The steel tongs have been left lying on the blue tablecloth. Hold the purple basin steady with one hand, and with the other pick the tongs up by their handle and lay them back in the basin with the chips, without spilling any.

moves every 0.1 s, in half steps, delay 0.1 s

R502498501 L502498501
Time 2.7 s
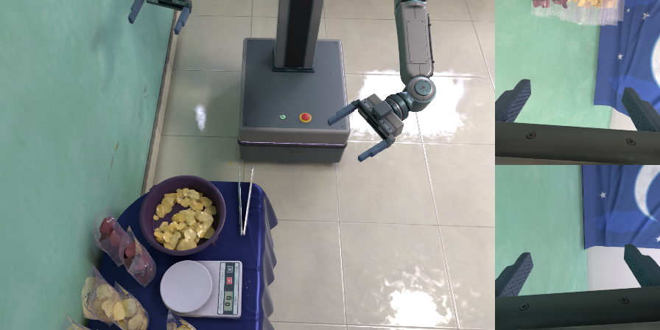C560 R438683465471511405596505472110e441646602 L553710397415516451550499413110e604674510

R502500501 L502500501
R502506501e500510500 L502506501e500510500
R502516501e500520500 L502516501e500520500
R502528501e498532499 L502528501e500534500
R500540503e498542499 L500540503e500544500
R500550503e500550500 L500550503e500550500
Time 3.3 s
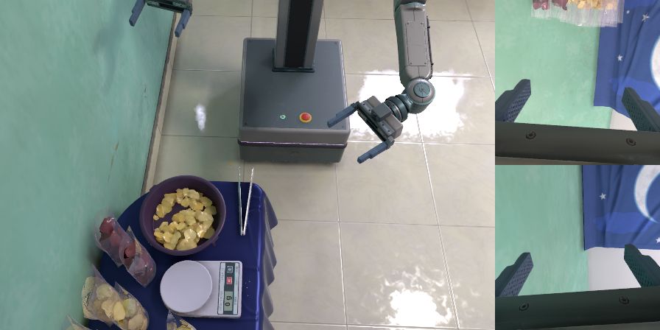C560 R438686465471511405596505472110e442651602 L553714397415516451550499413110e604678510

R500560503e506558499 L500560503e500552497
R502562501e508560499 L502562501e499552494
R502558501e506558499 L502558501e501552496
R502552501e503554500 L502554501e500552497
R502550501e500552500 L502552501e500552500
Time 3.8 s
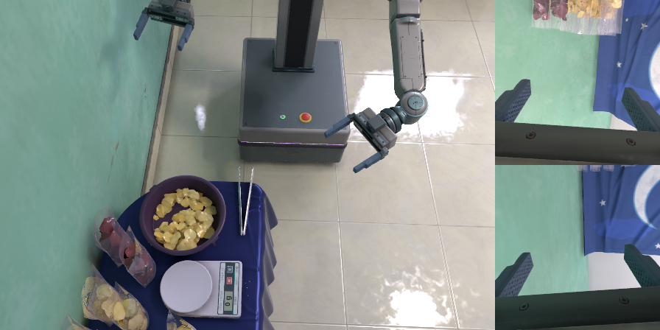C560 R438699465471511405596505472110e443663601 L553727397415516451550499413110e604689509

R500548503e500552500 L502548501e500552500
R500550503e500552500 L500548500e500552500
R502548501e500552500 L500548500e500552500
R502548501e498552499 L502548501e500552500
R502550501e500554500 L502550501e500552500
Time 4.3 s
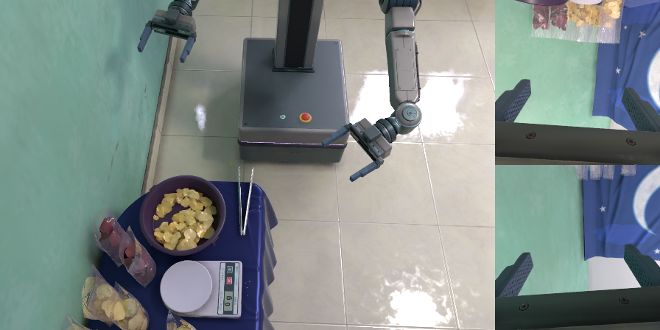C560 R438710465471511405596505472110e443674601 L553738397415516451550499413110e604700509

R502550501e500552500 L502548501e500554500
R500552503e500554500 L500552503e500554500
R502550501e498554499 L502550501e500554500
R502550501e500554500 L500552503e500554500
R502552501e500554500 L500552500e500554500
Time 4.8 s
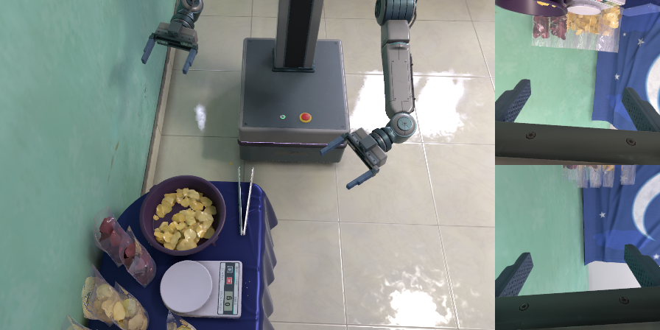C560 R438721465471511405596505472110e443685601 L553749397415516451550499413110e604712509

R502552501e500554500 L500552500e500554500
R500552503e500554500 L500550500e500554500
R499550502e498552499 L502548501e500554500
R500550503e500552500 L502550501e500552500
R502550501e500552500 L502550501e500552500
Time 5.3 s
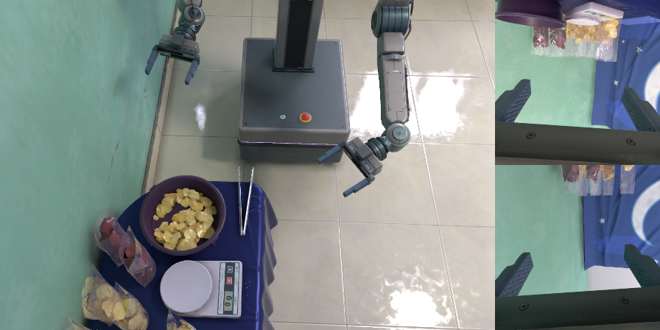C560 R438732465471511405596505472110e442696601 L553760397415516451550499413110e604723509

R502550501e500554500 L502552501e500552500
R502550501e500554500 L502550501e500554500
R500548500e498554499 L502548501e499554502
R500544500e494550501 L500544503e500554503
R502534501e492544501 L499534502e499552504
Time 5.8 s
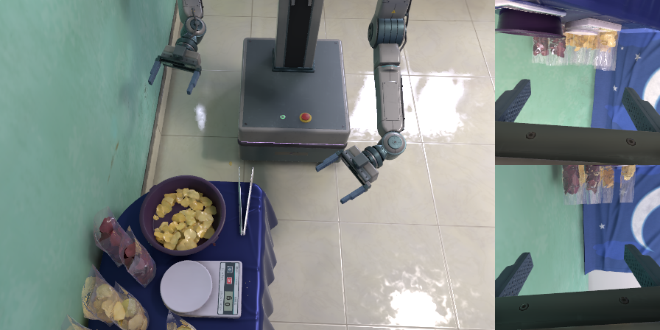C560 R438742465471511405596505472110e443705601 L553770397415516451550499413110e604732509

R502524501e492532501 L499524502e499538504
L500512500
L502504501
hold
hold
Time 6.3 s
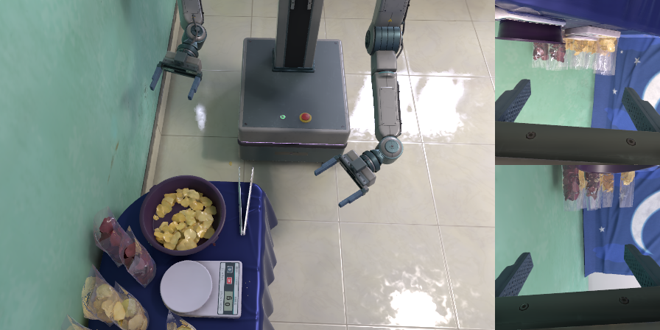C560 R438747465471511405596505472110e441711602 L553775397415516451550499413110e604739510

hold
R495496496496504495500 L495494496497502498500
R490490490491510488495 L489490492492504497492
R480482480485518476500 L475480484486510492500
R473476472478528466491 L462474477478514489484
R463472465472536454500 L449464467471518486500
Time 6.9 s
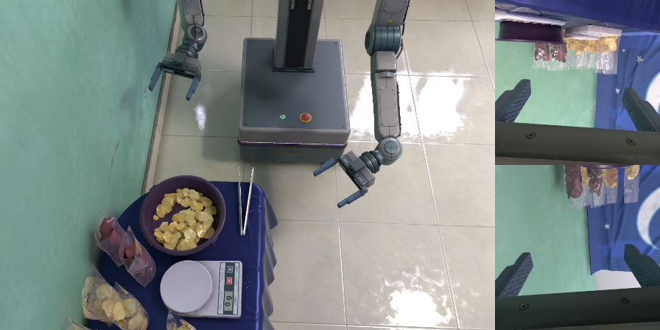C560 R436746463466509406594496466101e443714599 L551774395413516453547494412108e602738506

R460472460468542446495 L442460464468522483488
R460474460466542442500 L439454462464524481500
R464478461465542439495 L437452463463524480492
R469482465464542438500 L437450468462524481500
R473488465463544435495 L438448469463524483492
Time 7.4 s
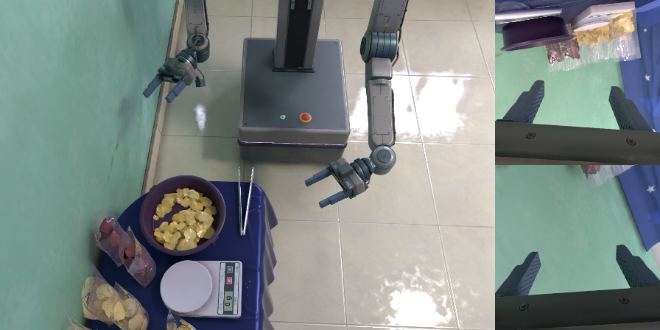C560 R428741454443506418570452448091e452726587 L538765387409517463530466411077e595733494

R482494464463542435500 L437448471462526484500
R489498464465542434495 L439446472462526484492
R499502462466540432500 L439446475462526484500
R507504460466540432495 L440444477462526484492
R518506459467538431500 L440442480462526484500
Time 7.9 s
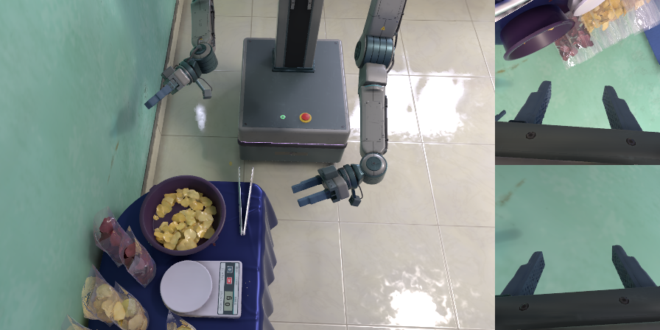C560 R424741447426519436521415451076e462736570 L525755381405519475509440420054e588726482

R528508456469536432495 L439442482462528484492
R540508453471534429500 L440440483461528486500
R551506448471532429495 L442440487461528486495
R566502445473532425500 L443440490461528486500
R576498442476530425496 L444440491461528486500
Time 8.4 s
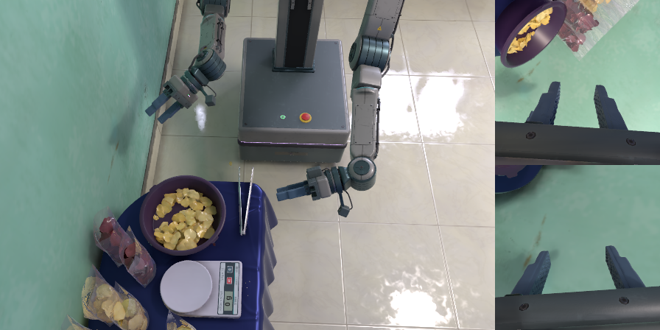C560 R431743436427544448465410474066e473741551 L512743378404524488487421441041e580717472

R591490438477528423500 L445438494460530487500
R601484435480526423500 L448438496460530487500
R615474433483522422500 L448436499461532489500
R623462432487518423500 L450438500461530489500
R631450435489514424500 L450438503461532489500
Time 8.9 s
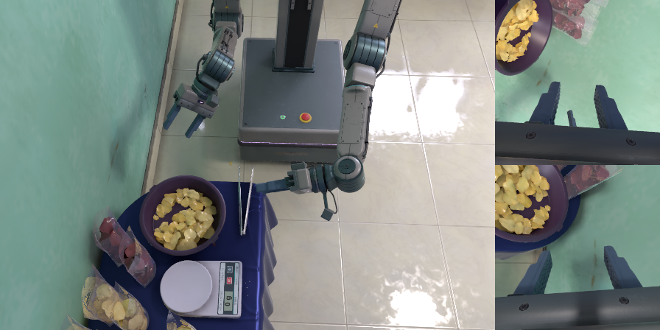C560 R451741423450572452419441498062e484741528 L501731376405531501470409471041e574706463

R634440440492512427500 L454438505461532489500
R635432449496508432500 L458442506466530489500
R633424455498504436500 L464448508470526490500
R625424463500500443500 L472462507476520492500
R609428471501498451500 L482472507484514495500
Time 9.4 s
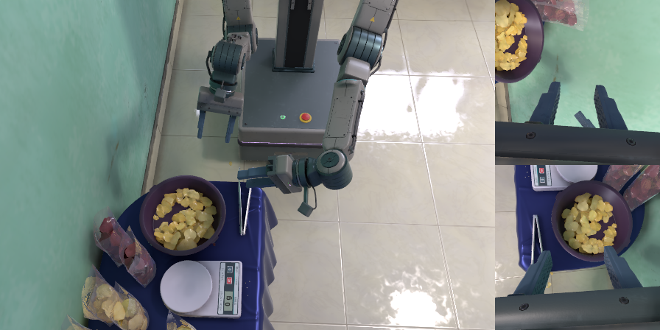C560 R479728410487586450401488507062e495735507 L491720377409540512460408502041e567695457

R582442481502498464500 L489482504491508498500
R556458489501498476500
R531474495
hold
R504494501
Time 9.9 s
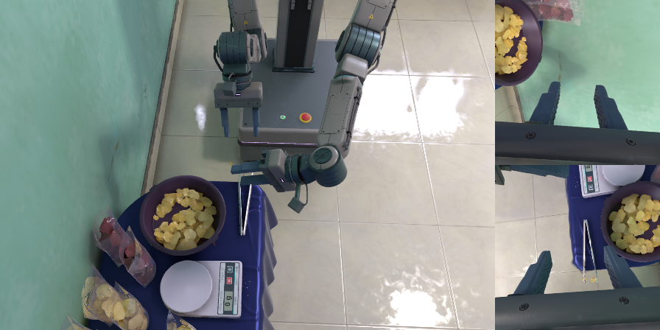C560 R493718407506587451401510506062e499732499 L489717377410542514459409509041e566693456

hold
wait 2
L503496502
R500496503 L505494504
hold
L502496504
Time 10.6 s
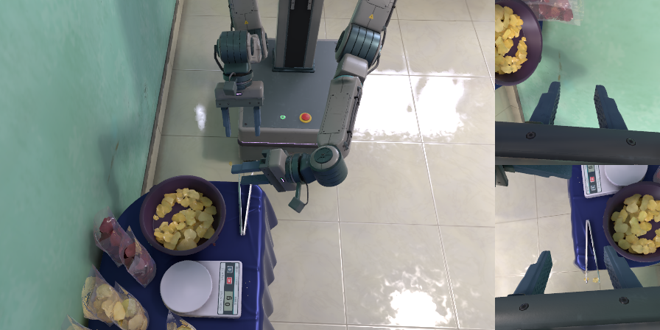C560 R493718407506587451401510505062e499732499 L490717378410542514459409509041e567694456

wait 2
R502498501 L500498503
R502504501e495508496 L500504503e500504497
R502516501e495518496 L500514503e501514496
R500528503e495530496 L500528503e501528496
R500538503e495542496 L502538501e501538496
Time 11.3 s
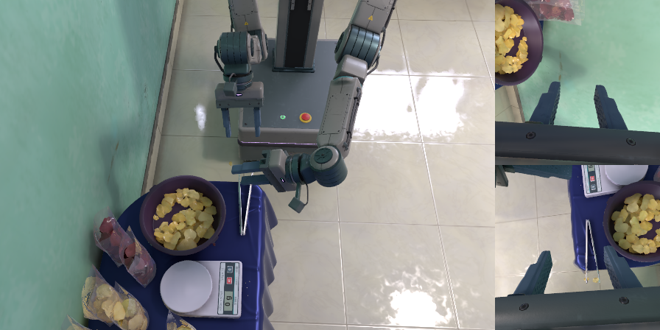C560 R493720407506587451401510505062e499733499 L490718378410542514459409509041e566695457

R500548503500500500500e497550498 L502548501e502546497
R502558501e497556500 L502558501e502550497
R502564501e496558505 L502564501e502552497
R502564501e496558505 L500562503e502552497
R502558501e497556500 L500556503e502552497
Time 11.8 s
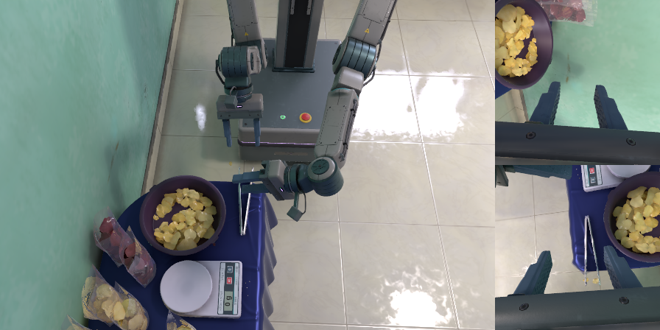C560 R493733407506587451401510505062e499746500 L490732378410542514459409509041e567707456

R502552501e497554498 L500552503e501552498
R502550501e497554498 L502550501e500550497
R500552503e497554498 L502552501e502550497
R499550502e497554498 L502550501e501550496
R499552502e497554498 L500552503e501552498
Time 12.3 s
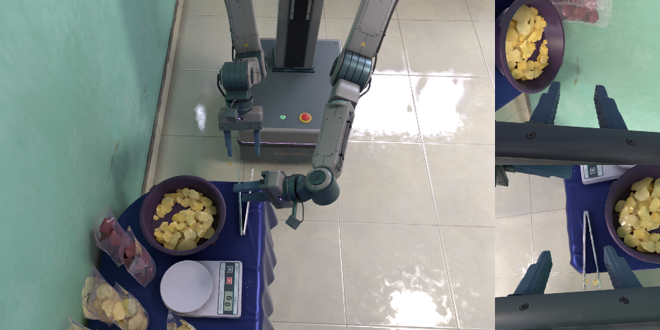C560 R493743407506587451401510505062e499755500 L490742378410542514459409509041e567717456

R500550500e498552496 L500548503e501552498
R502552501e498554499 L500552503e501550498
R502550501e500552497 L502550501e500550497
R502552501e498554499 L502552501e502550497
R502552501e498554499 L502552501e502550497
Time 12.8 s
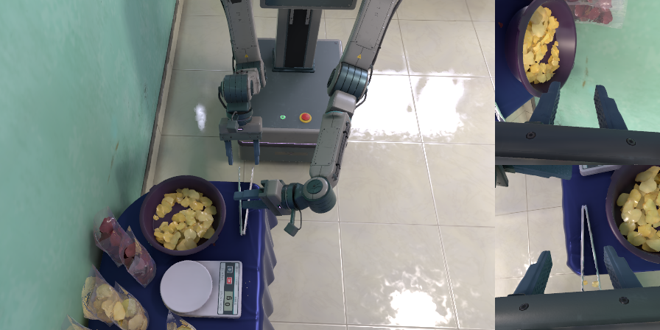C560 R493756407506587451401510505062e499769500 L490755378410542514459409509041e567730456

R502550501e497554498 L500550503e501550498
R502550501e497552498 L500548503e501550498
R500550503e497552498 L500548503e501550498
R500550503e497552498 L502548501e501550498
R499550502e497554498 L502550501e501550498
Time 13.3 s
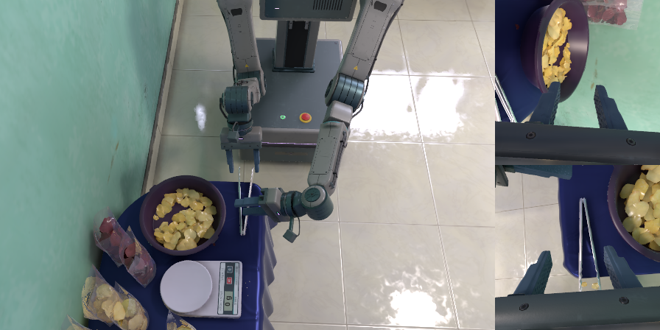C560 R493767407506587451401510505062e499780500 L490766378410542514459409509041e567742456

R500550500e498554496 L502550501e501550498
R500550500e498554496 L502552501e501550498
R502552501e498554499 L500552503e501552498
R502552501e498554499 L500550503e501550498
R502546501e500552497 L500546503e500550497
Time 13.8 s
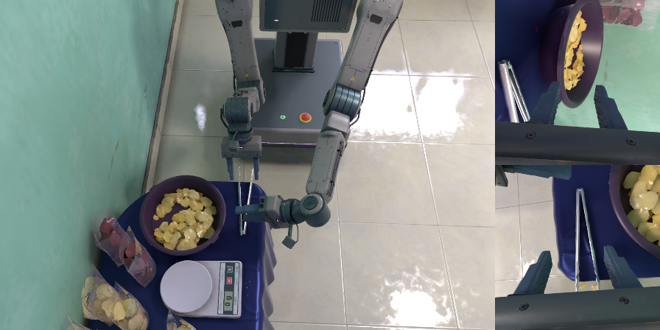C560 R493779407506587451401510505062e499791500 L490777378410542514459409509041e567753456

R502538501e500548490 L502536501e500548497
R502526501e500538490 L502526501e500538497
R502514501 L502514501
hold
hold
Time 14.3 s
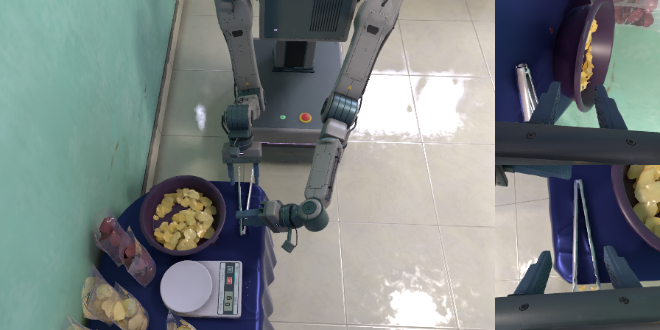C560 R493784407506587451401510505062e499798499 L490783378410542514459409509041e567761456

hold
L499500502
L493502502
L484504501500500500495
L472510501499500502500
L459514502499498502491
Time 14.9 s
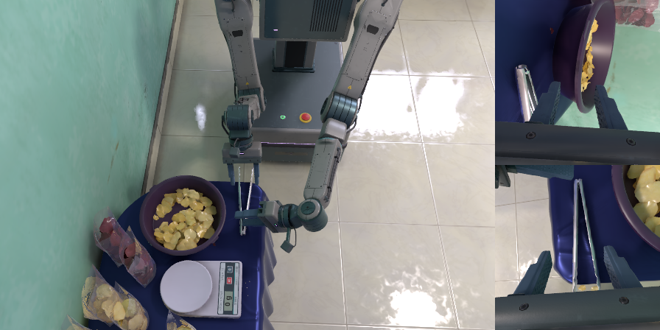C560 R493784407506587451401510505062e499798499 L488784378410542514459409509041e566759456

L450518503
L449518505499498502488
L456516505499500502500
L464514505499500502493
L474510505
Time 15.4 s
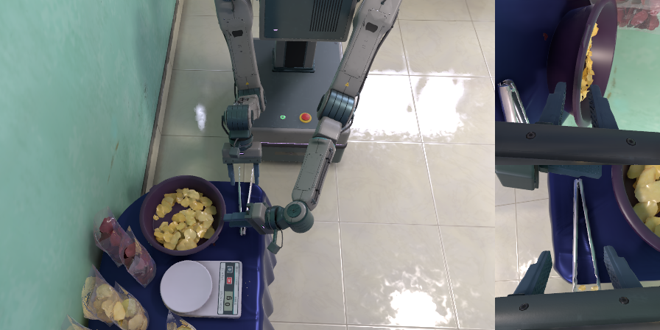C560 R493784407506587451401510505062e499798499 L479788378410541513460409509020e562753454

L482506504
hold
hold
hold
L500496503500500500496
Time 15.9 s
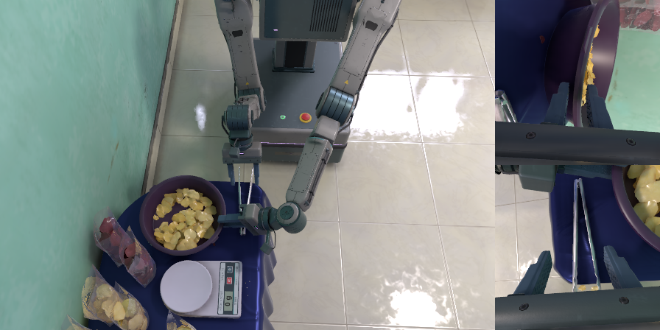C560 R493784407506587451401510505062e499798499 L475790378410541513460409509020e561750453

hold
L500496503500500500493
hold
L502498504500500500497
hold
L503500502
